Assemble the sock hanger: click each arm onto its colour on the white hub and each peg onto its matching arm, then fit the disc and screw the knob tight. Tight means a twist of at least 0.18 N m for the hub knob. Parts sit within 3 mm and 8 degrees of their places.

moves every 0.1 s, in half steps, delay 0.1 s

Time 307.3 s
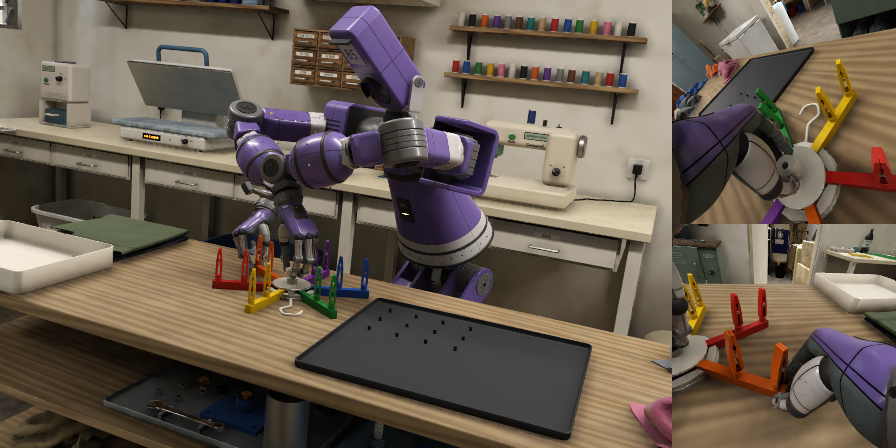C513 R463620652525589462416500445001t515534624i516558625m506544567r490536561e440545744 L486610618500600500441500581026t515474624i524434626m507432625r490460566e537538616

L500500500500502500500t500496500i499501499m500499500
L500500500500504500500t500493498i499505498m500503499
L500502500500512500500t502480493i498512496m499510496r500500497
L500504500500524500500t503469487i497519494m499516493
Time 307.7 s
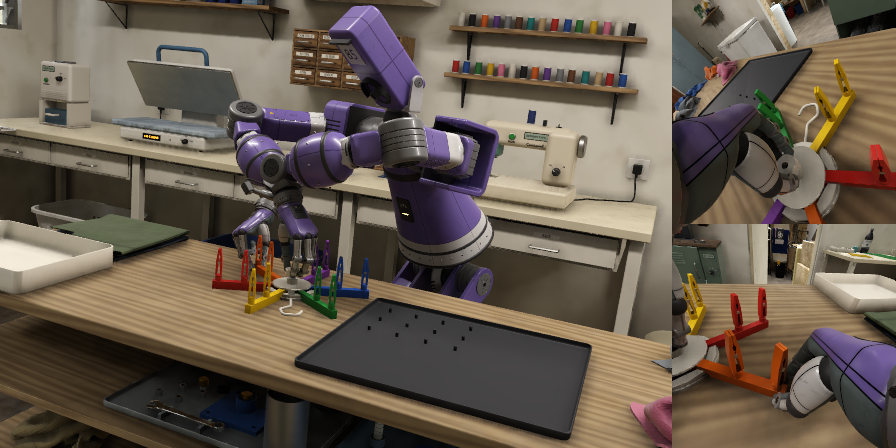C513 R463620652525589462416500445001t515534624i516558625m506544567r490536561e440545744 L486610618500600500443500582023t515472625i524435626m506433625r490460566e537537616

L502506500500544500500t503468486i497518493m499516493r500500497
L502506500500564500500t502468486i497519493r500500497e533484485
L502506500500576500500
L502506500502582500500i497518494r500500497
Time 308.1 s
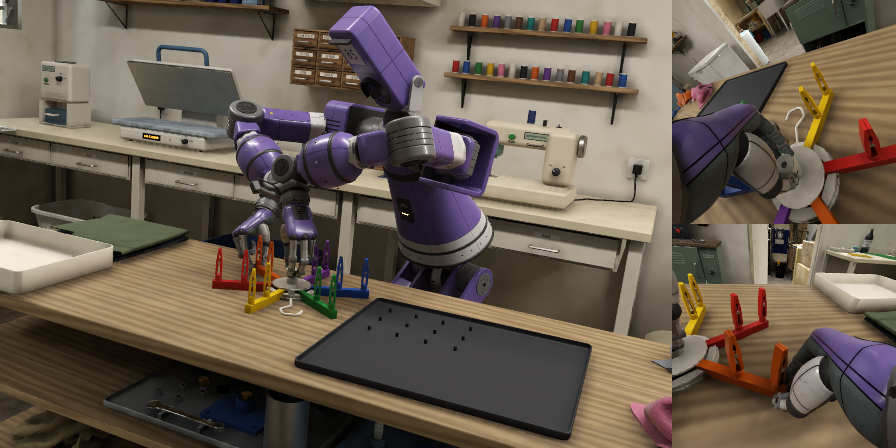C513 R463620652525589462416500445001t515534624i516558625m506544567r490536561e440545744 L486610618500600499471501596019t516470624i524437625m506435624r490460562e542535614

L502506498502582498500r500500497e567488475
L502506498500584498500
L502506498500586500500r500499498
L502506498500586500500e578502481
